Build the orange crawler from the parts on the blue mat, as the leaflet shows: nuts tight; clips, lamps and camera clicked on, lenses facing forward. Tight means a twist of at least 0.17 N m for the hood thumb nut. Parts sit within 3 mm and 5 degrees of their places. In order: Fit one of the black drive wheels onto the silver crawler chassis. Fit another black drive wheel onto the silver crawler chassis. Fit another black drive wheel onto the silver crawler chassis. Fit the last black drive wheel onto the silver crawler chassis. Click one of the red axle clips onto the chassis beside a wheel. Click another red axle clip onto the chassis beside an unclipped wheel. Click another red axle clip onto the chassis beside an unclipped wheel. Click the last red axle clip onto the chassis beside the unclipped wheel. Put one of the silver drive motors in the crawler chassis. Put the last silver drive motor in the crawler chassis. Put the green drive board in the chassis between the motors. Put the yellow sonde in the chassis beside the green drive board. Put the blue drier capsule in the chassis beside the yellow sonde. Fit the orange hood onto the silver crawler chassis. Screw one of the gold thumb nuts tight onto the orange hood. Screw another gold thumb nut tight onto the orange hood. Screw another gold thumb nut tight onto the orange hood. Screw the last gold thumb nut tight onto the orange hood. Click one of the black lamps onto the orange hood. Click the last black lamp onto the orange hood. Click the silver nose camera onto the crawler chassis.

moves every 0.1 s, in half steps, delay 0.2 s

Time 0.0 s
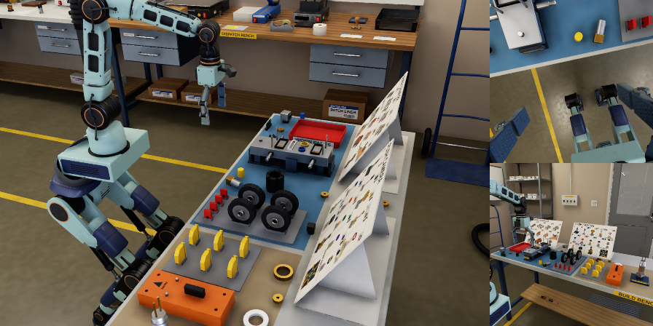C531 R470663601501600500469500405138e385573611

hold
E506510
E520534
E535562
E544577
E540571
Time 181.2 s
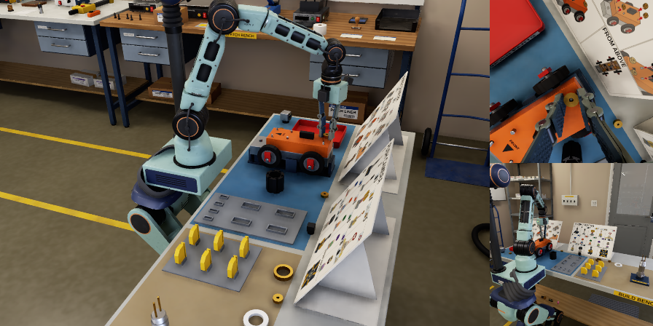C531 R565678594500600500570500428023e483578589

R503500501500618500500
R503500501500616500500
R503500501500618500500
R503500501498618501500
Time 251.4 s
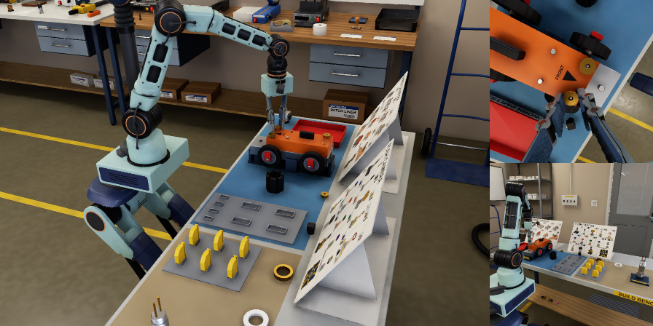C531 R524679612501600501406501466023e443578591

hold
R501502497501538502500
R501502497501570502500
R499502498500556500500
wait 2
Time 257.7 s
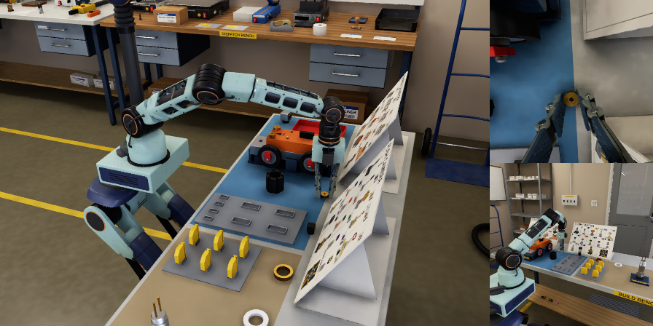C531 R559708549500600500599500484023e473616551

R499424539500442500500
R500428558500410500500
R500422569500396500500e491482510
R498416570500394500500
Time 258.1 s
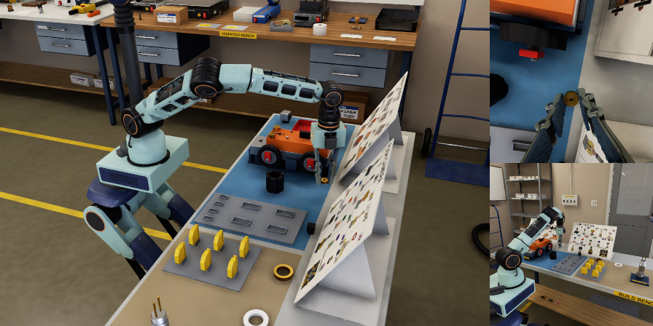C531 R559693556500600500597500526023e471611554

R497418568502394499500
R498426570502394499500
R497448568500394500500
R498474565501400502500
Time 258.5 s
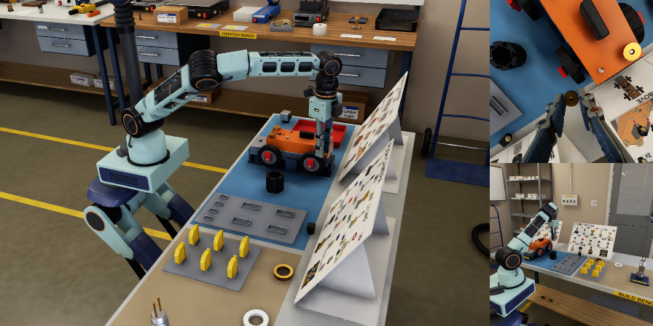C531 R558675572501600500549499587023e470607557

R499496552501422502500
R500512532500450500500
R500512515502476499500
R500504504502492499500
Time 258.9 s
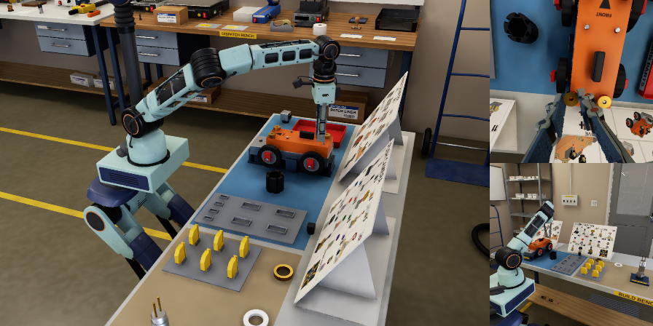C531 R558673583500600500493500600023e472608560

hold
hold
R513502501
R525506503
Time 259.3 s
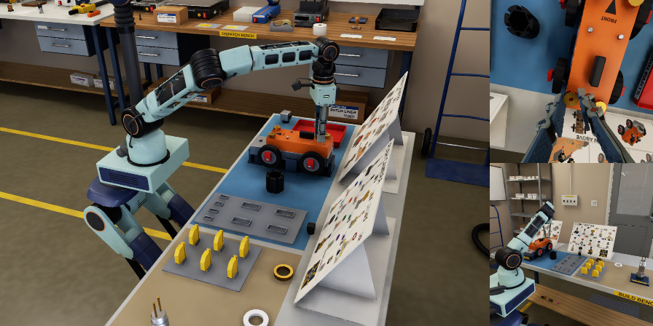C531 R558674583501600501489499599023e472608559

R521514504498500501500
R509516501
R502516499
R500516500500508500500
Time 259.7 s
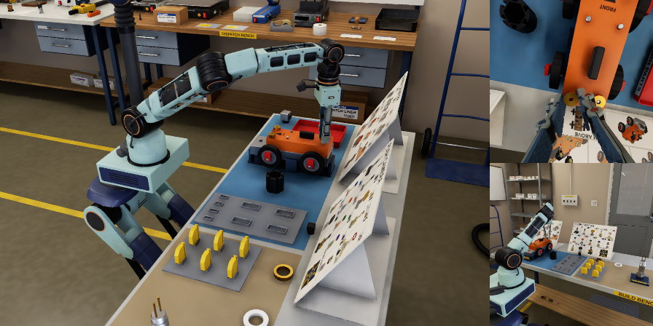C531 R562676584500600500489500599023e475611562

R500510500500548500500e501502497
R502504499500588500500e498494505
R500504500500608500500
R500504500500612500500
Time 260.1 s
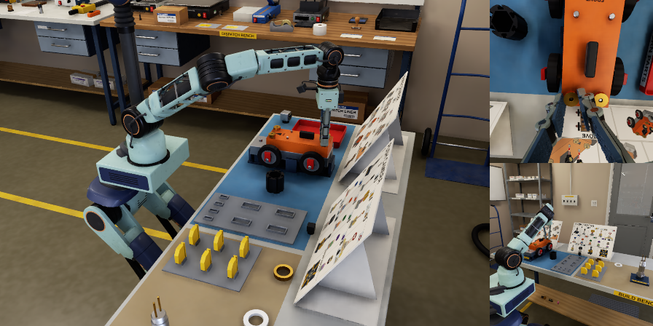C531 R561678584500600500523499597023e475611562

R500504500500614500500
R501504502500612500500
R501504502501614502500
R501504502501612502500
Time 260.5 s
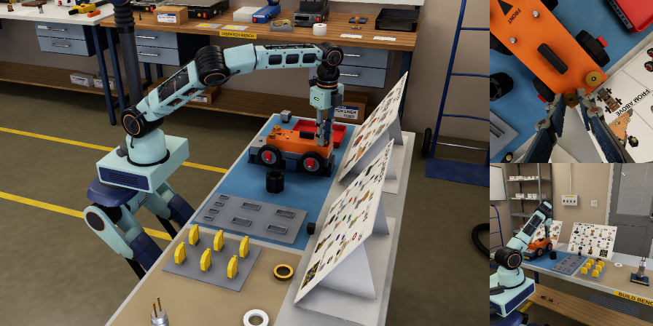C531 R561678584501600500588499547023e474607566

R501504502500612500500e497492514
R501504504500612500500
R501504504500614500500
R501504504500612500500
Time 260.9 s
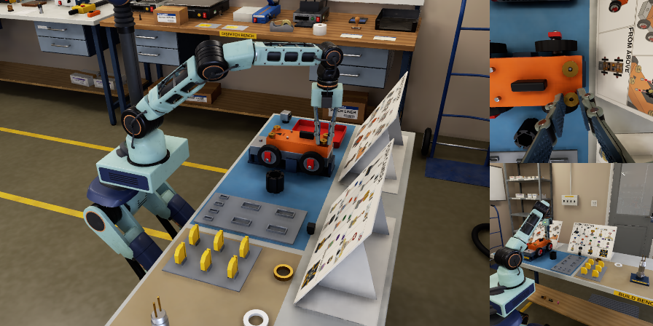C531 R561678584501600500594500465023e473604569

R501504504501612502500
R501504504501612502500
R501504504502612499500
R501504504502614499500
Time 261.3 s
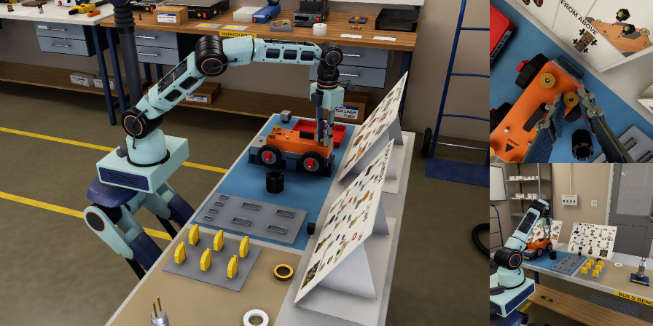C531 R561678584500600500537500407023e473602574

R502506506500614500500e502496516
R502506506501614502500
R502506506503612501500
R502506506501614502500
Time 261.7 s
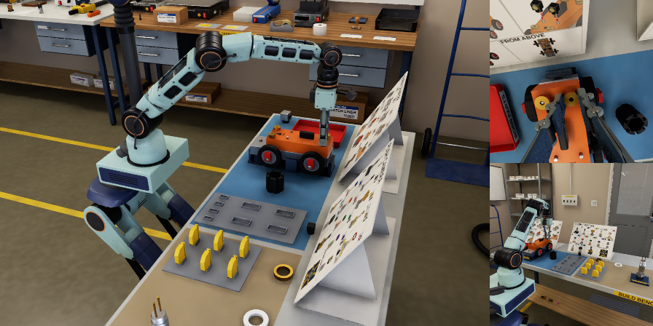C531 R561678584500600500455500411023e473601578

R502506506500612500500
R502506506500612500500
R501506504500614500500
R501506504500612500500
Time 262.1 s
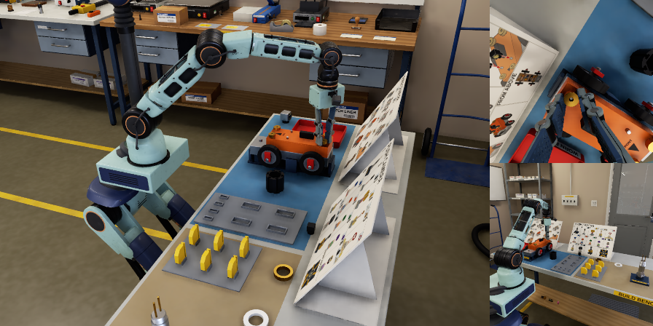C531 R561678584500600500403500475023e473600583

R501506504501610502500
R502506506503612501500
R502506506501612502500e501500514
R502506506501612502500
